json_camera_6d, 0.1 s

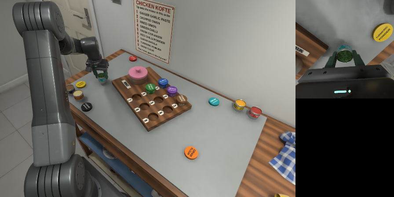R -273 -132 1026, 2 57 82, -99 -9 9, 48. Base. Camera 701, 0 -70 -71
{"arm": {"position": [-0.273, -0.132, 1.026], "rotation": [-0.122, 0.817, -0.563, -0.992, -0.088, 0.087], "gripper": 0.048}, "base": [0.000, 0.000, 0.000]}

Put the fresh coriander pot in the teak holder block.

{"arm": {"position": [-0.274, -0.151, 1.007], "rotation": [-0.122, 0.819, -0.560, -0.992, -0.089, 0.086], "gripper": 0.037}, "base": [0.000, 0.000, 0.000]}
